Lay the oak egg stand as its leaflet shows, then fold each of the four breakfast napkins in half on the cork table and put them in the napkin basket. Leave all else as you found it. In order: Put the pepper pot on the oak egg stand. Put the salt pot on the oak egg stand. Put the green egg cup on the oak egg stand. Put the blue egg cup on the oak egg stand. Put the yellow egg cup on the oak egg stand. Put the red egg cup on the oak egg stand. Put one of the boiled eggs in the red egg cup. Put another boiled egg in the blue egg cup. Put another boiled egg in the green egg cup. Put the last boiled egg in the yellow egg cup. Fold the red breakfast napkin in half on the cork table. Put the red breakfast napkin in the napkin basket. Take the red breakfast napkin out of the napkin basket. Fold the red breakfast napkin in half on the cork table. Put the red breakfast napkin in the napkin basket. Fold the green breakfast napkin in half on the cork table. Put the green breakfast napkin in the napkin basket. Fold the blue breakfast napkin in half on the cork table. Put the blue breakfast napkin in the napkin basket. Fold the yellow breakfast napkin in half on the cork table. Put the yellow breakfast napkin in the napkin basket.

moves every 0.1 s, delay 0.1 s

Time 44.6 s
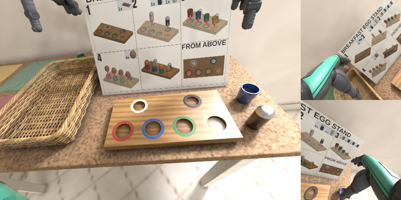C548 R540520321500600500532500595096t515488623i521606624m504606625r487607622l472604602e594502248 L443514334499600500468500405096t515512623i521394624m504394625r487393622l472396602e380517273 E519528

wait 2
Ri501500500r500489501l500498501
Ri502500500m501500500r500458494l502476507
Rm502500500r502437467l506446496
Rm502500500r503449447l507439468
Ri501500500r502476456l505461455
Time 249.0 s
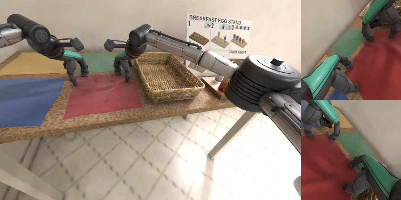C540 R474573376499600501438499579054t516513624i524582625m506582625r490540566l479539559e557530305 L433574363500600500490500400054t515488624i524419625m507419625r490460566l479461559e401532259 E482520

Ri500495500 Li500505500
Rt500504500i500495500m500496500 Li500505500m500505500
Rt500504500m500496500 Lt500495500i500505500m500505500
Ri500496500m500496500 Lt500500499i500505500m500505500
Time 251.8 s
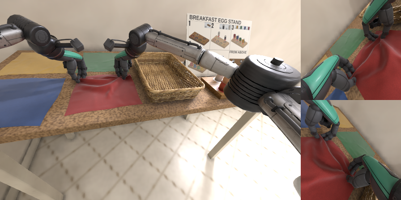C540 R474573376500600500438500579009t515541623i523570625m506560625r490540565l479539558e557529305 L433574363500600500490500401010t516469623i523439624m506450623r491460559l479460553e401532259 E482520

R501502500r500500497l501501497 Lt500495499i500505499m500504499r499499499l500499499
Lt500496499l500499499
Rr500500497l500500498 Lr499499499
Rt500501500l500500498 Lt500496500i499503500m500503500r500499499
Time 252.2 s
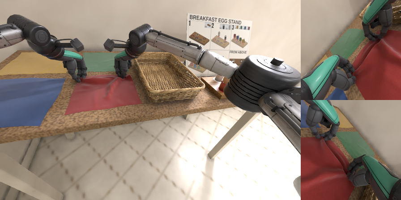C540 R474573376499600500438499579001t516546621i523568624m506557624r490540561l479540555e557529305 L433574363500600500490500400003t516466622i523442624m506454623r490458557l479459551e401532259 E482520

Rr500501497l500500498 Ll500499500
Rt500503499i500496500m499498499l500501498 Lt500493499i499503500m499505499r500499500
Rt501511495i499492498m499494497l500501499 Lt501484495i499508498m498509496l500500501
Rt502515493i499490498m499491497r499501499 Lt502479492i499510497m498511494
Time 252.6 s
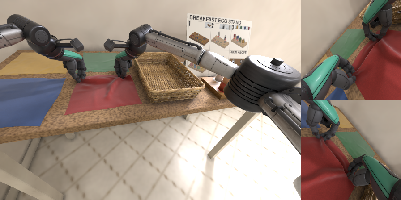C540 R474573376499600500438499579000t516547621i523568625m506557624r490541558l479540552e557530305 L433574363500600500490500401001t516465623i523445624m506454624r490458556l478458551e401532259 E482520

Ri499492498m500492497l500501499 Lt501479492i499509497
Rr500501499 Lt500479491i499507497l500500499
Rt500509495i500494498m500492496r500501499 Li498507497
hold
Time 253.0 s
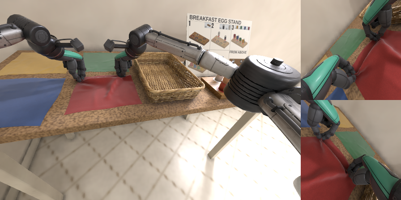C540 R474573376500600500438500579000t517554619i523562624m506553623r490542557l478541551e557530305 L433574363500600500490500401000t517463623i523450623m506455624r490457556l478458552e401532259 E482520

L500502500i498508497r500500499
R500497499 L500499499
R501493497501500500500 L500495498501500501500
R501487496502500500500t500509496 L500489496502500501500t501479492
R502484494503500501500 L501484494503500501500
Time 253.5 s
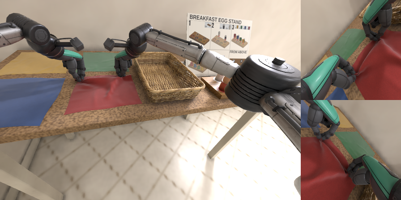C540 R475572375500600500438499579000t517555618i524562624m506552622r490543556l478541551e558529305 L433573362500600501490501401000t517463623i522450624m506455624r490457556l478458551e401532258 E482520

R503482489504500501500 L503483491503500501500
R504484486504500501500i498493498 L504485487504500501500t501478491i499509496
R506487483506500502500t498490506i500500502m500500503r500498510l501498509e522491496 L504487484506500502500
R506489481509500503500t498488506 L505489482508500502500e483494482
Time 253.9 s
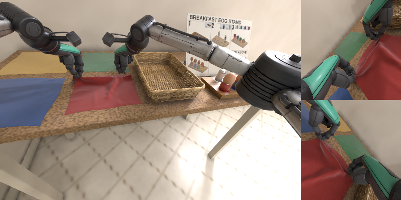C540 R476565371499600506438494578000t517555619i524562624m506552622r490543556l478541551e563526304 L434566359498600506490506401000t517462623i523450624m506455625r490457556l478458551e397530255 E482520

R507491478509500502500i500498501m500499502 L506491480509500503500
R507492478508500502500i500494500m500499501 L506492479509500503500
R505495482506500502500i500494500 L505496483506501502500
Rt498497500i500494499 L502498492
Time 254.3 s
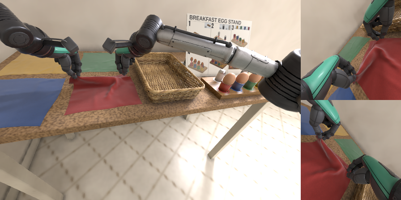C540 R478561363495598519439482577000t517546624i524560626m506551625r490541566l479539560e574524301 L436562351494598519490519402000t518462623i524450624m506457624r490457556l478458551e389529247 E482520

R500500498i500494500
Ri500494500
Rm501500500
Rt499504499i499498498m500498499r500500498l500500498
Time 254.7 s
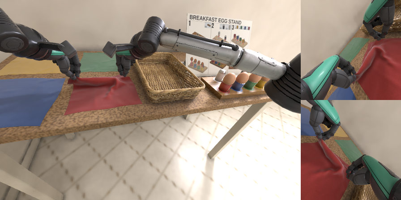C540 R479561360494597522439479576000t517544624i524555626m506550625r490541566l479539560e576524301 L437562349494597521489521403000t519462623i524450624m506457623r490457556l478458551e388529245 E482520

Rr500500497 L499500501
Rr500500497l500500497 L498501505499500500500
Rr500500497 L496501509498500499500
Rl500500498 L494501512498500499500
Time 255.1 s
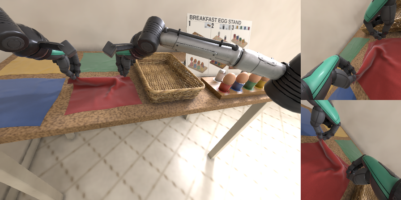C540 R479560360494597521439479576000t517544624i524554625m506550625r490541564l479539558e576524301 L436562350494598521489520403000t519462623i524450624m506457623r490457556l478458551e388529245 E482520

Rr500501498l500501498 L493502515498500499500
L491502517497500499500
L491503518496500499500
L491504519496499499500
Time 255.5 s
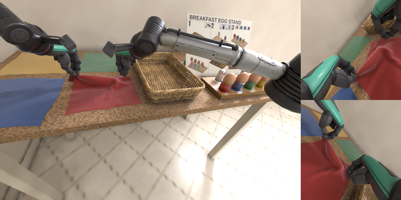C540 R479561360494597521439479576000t517544624i524554625m506550625r490541561l478540555e576524301 L433563356495599517489516402000t519462623i524450624m506457623r490457556l478458551e392529250 E482520

L490505519495499499500
L490506519495500498500
L492508515494500498500
L495510508494500498500
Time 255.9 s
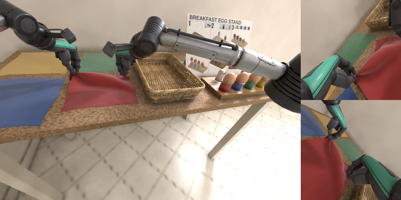C540 R479561360494597521439479576000t517544624i524554625m506550625r490541561l478540555e576524301 L429565364498600509490508401000t519462623i524450624m506457623r490457556l478458551e399530257 E482520

L498510502495500499500
L500508499497500499500
L501505498
L501502498499500500500
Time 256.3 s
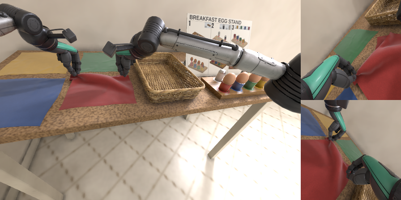C540 R479561360494597521439479576000t517544624i524554625m506550625r490541561l478540555e576524301 L428569366500600501490501401000t519462623i524450624m506457623r490457556l478458551e403531260 E482520

L500500499
hold
hold
hold
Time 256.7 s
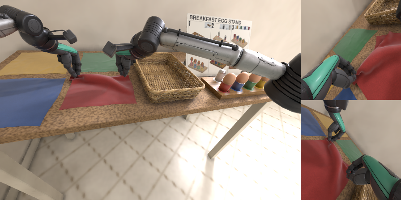C540 R479561360494597521439479576000t517544624i524554625m506550625r490541561l478540555e576524301 L428570366500600500490500401000t519462623i524450624m506457623r490457556l478458551e403531260 E482520

R500500495499500500500
R501501490498500499500
R501501486496500499500
R500502482495500499500
R501503479493500498500
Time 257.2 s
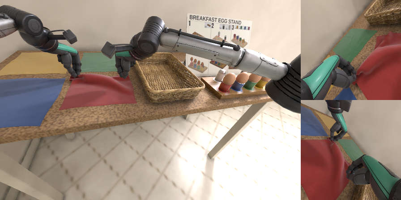C540 R479561357495598518439482577000t517544624i524554625m506550625r490541561l478540555e577524300 L428570366500600500490500401000t519462623i524450624m506457623r490457556l478458551e403531260 E482520

R501504476492500497500
R501504475492500497500
R501505476492499498500
R501509478493499498500e502498499
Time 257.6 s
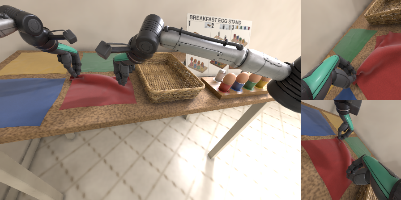C540 R479563346498600508439493579000t517544624i524554625m506550625r490541561l478540555e577524300 L428570366500600500490500401000t519462623i524450624m506457623r490457556l478458551e403531260 E482520

R501514481495500498500
R501516487
R501517494
R501514497
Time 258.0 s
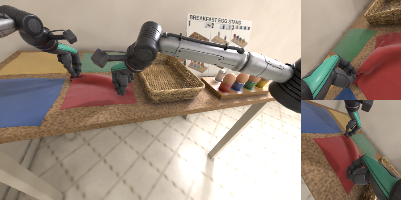C540 R480567339500600501438499579000t517544624i524554625m506550625r490541561l478540555e578524300 L428570366500600500490500401000t519462623i524450624m506457623r490457556l478458551e403531260 E482520

R501510498
R500505499
Rm500497499
Rt500512495i499494498m500493497
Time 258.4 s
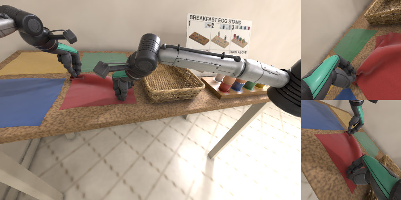C540 R480573338500600500438500579000t517544624i524554625m506550625r490541561l478540555e579526300 L428570366500600500490500401000t519462623i524450624m506457623r490457556l478458551e403531260 E482520

Rt501521490i498489496m499489494r500500499l500500499
R500501499t502524488i497488495m499489493r500500497l500501498
R501500497 L501499498
R502500495r500501497l500501498 L502498495e495496496
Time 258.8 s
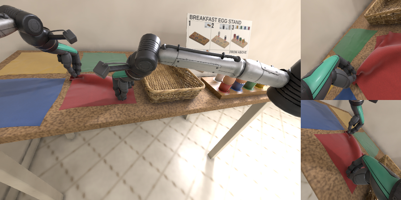C540 R480573338500600501438500579000t516548623i524553625m505545623r490541559l478541554e579526300 L428570366500600500490500401000t519462623i524450624m506457623r490457556l478458551e403531260 E482520

R503500494t502520490m501493496l500501498 L503496492
R505501492m501494497r500501498 L504496491
R506501490 L506496489
R507501489t502518491r499501499 L506496488
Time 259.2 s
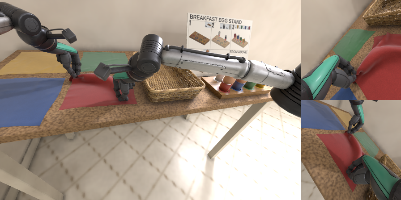C540 R482573335500600501438499579000t516550622i524555625m505543622r490542557l478542551e581526299 L430569362500600500490500401000t519462623i524450624m506457623r490457556l478458551e401530258 E482520

R507501488 L506496487
R507501488e507497496 L506497487
R506501489 L506498486
R506501489 L506499486
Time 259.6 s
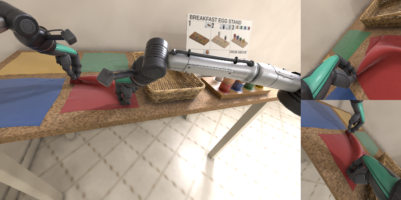C540 R484573330500600501438499578000t516550622i524555625m505542622r489543556l478542551e584526298 L432568357500600500490500401000t519462623i524450624m506457623r490457556l478458551e397530255 E482520

R506501490 L506500488
R505501491 L504499491
R504501493 L504499493
R503501495 L503499495
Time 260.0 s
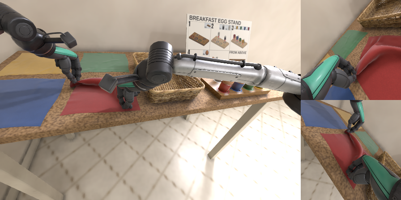C540 R486573327500600501438499579000t516550622i524555625m505542622r489543556l478542551e586526297 L434568352500600500490500401000t519462623i524450624m506457623r490457556l478458551e394530252 E482520

R502501497 L501499497
hold
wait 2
Li497508497
Lt499486495i498503499m500500498r500501502l501500501
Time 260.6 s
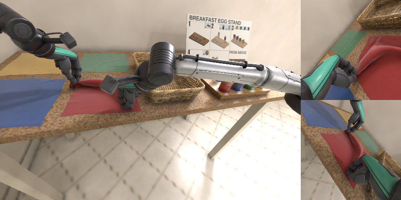C540 R486573326500600501438499579000t516550622i524555625m505542622r489543556l478542551e587526296 L435568351500600500490500401000t519462623i524450624m506457623r490457556l478458551e393530251 E482520

L500500501t497500499i500492501m501486501r500502507l501501503
Lt497510501i500485501m500482501r500502506l501502507
Lt496514501i500485500m500478502l500502505
Lm500484502r500500502
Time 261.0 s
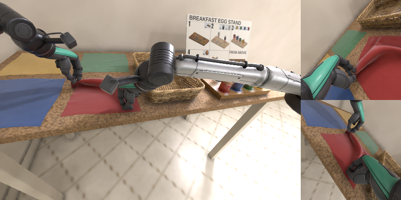C540 R486573326500600501438499579000t516550622i524555625m505542622r489543556l478542551e587526296 L435568351500600500490500401010t516466623i524439625m506443624r490459562l479460555e394530251 E482520

Lt499505501m500492501r500500502l500500502
Li500499500m500498500r500500502
Lm500501500r500500502
L500499500i500501501r500500502l501500501
L500499501l501500501
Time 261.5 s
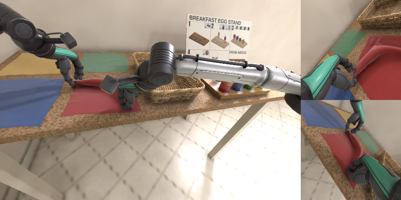C540 R486573326500600501438499579000t516550622i524555625m505542622r489543556l478542551e587526296 L435568351500600500490500401027t515474625i524432625m506432625r490459564l478461558e394530251 E482520

L500499503
L499500503l500500501
L498499503
L499498503
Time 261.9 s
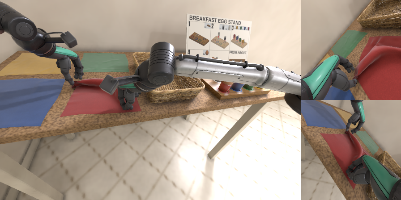C540 R486573326500600501438499579000t516550622i524555626m505542622r489543556l478542551e587526296 L434568352500600500490500401026t515474625i524433626m506433625r490459566l479461559e394530252 E482520

L499497504
L499495504
L499491504
L499488505
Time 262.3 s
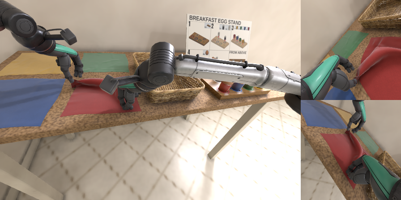C540 R486573326500600501438499579000t516550622i524555625m505542622r489543556l478542551e587526296 L434566354500600500490500401026t515474625i524433626m506433625r490459566l479461560e395529253 E482520

L498486505
L499486505
L499489504
L499492503
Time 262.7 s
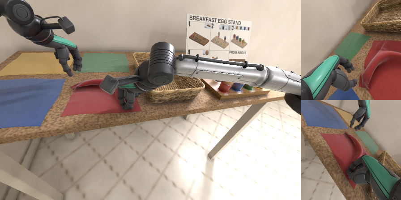C540 R486573326500600501438499579000t516550622i524555626m505542622r489543556l478542551e587526296 L433561357500600500490500401026t515474625i524433626m506433625r490459566l479461560e397528255 E482520

hold
hold
hold
L500501499500499500500t500493500i500506500m500505500
L500503498500498500500
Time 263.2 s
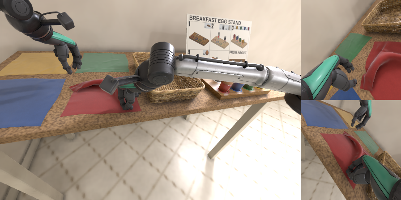C540 R486573326500600501438499579000t516550622i524555626m505542622r489543556l478542551e587526296 L433559357500600500490500401026t515474625i524433626m506433625r490459566l479461560e398527256 E482520

L499505497500497500500i500507500m500505500e496498496
L499506496500496500500t500494500i500507500m500505500
L499506495500494500500t500494500i500507500m500505500
L499507495500494500500t500494500i500507500m500505500
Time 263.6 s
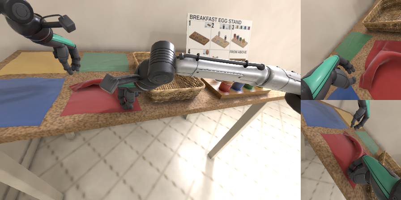C540 R487573326500600501438499579000t516550622i524555625m505542622r489543556l478542551e587526296 L433561356500600500493500400013t515467625i524440626m506438625r490459566l479461560e397526254 E482520

L499508495500494500500t500494499i500507499m500506499
L499509495500494500500t500494499m500505499
L499509495500493500500m500505500
L499509495500493500500t500499499m500499500
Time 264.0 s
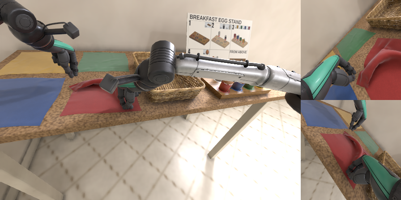C540 R487573326500600501438499579000t516550622i524555626m505542622r489543556l478542551e587526296 L432564354500600500503500400000t515459624i524449626m506446625r490459566l479461560e395527253 E482520

L500509496500495500500t501494498i499504499m500502499r500500499l500500499
L500509497500497500500t501489496i498506498m499504498r500500497l500500497
L500510498500498500500t502486495i498507497m499506497l501500497
L500510499t501495499i499503499m500501500r500500497l501499497
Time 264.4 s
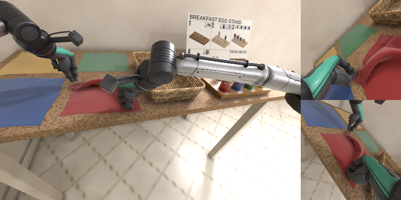C540 R487573326500600501438499579000t516550622i524555626m505542622r489543556l478542551e587526296 L432568352500600500511500401000t515457624i524450626m506447624r490459565l478461558e394528252 E482520

L500508500500499500500t501498500i499502499r500500497l501499498
L500507500500498500500l500500498
L500506500r500499498l500500498
L500504500t501495498i499504499m500502499r500499499l500500499
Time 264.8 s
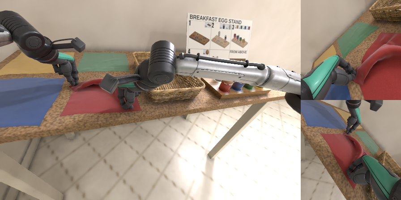C540 R487573325500600501438499579000t516550622i524555626m505542621r489543556l478542551e587526296 L432572352500600500514500401000t515457624i524450625m506447625r490459561l479460555e394530252 E482520

Lt502489496i498507498m499504498
Lt502487495i498508497m499505497r500499498l500499499
Lt502487495i498508497l500499498
Lr500499497
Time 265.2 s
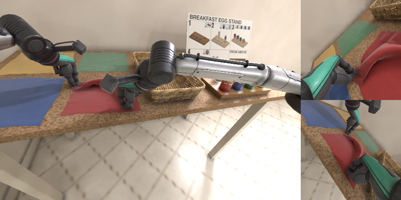C540 R487573326500600501438499579000t516550622i524555626m505542621r489543556l478542551e587526296 L432573352500600500514500401000t514455623i523451625m506448624r490458559l478459554e394530252 E482520

Lm500505498l500499498
L500500501500501500500r499499498
L499500503500502500500
L497500506500504500500
L496500509500506500500
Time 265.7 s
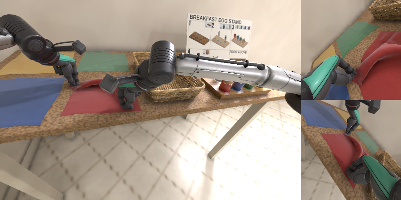C540 R487573326500600501438499579000t516550622i524555626m505542621r489543556l478542551e587526296 L432574353500600500513500401000t514455623i524451625m506449624r490457556l478458551e394530252 E482520

L495500511500508500500
L494500513500509500500
L494500514500510500500e508500507
L494500514500511500500
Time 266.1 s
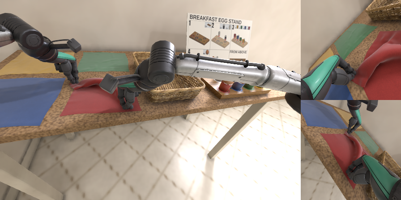C540 R487573326500600501438499579000t516550622i524555626m505542621r489543556l478542551e587526296 L430574357500600500501500400000t514455623i524451625m506449624r490457556l478458551e396531254 E482520

L493500514501511500500
L494501514501511500500
L495500514501510500500
L496500512500509501500
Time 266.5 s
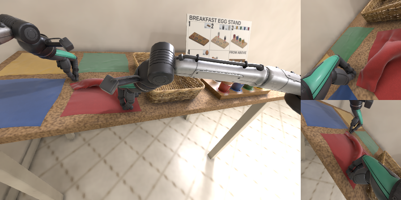C540 R486573326500600501438499579000t516550622i524555625m505542621r489543556l478542551e587526296 L427574364500600500485500401000t514455623i524451625m506449624r490457556l478458551e401533258 E482520

L497500509500507501500
L497500506500505500500i498505497
L498500504501503500500
hold
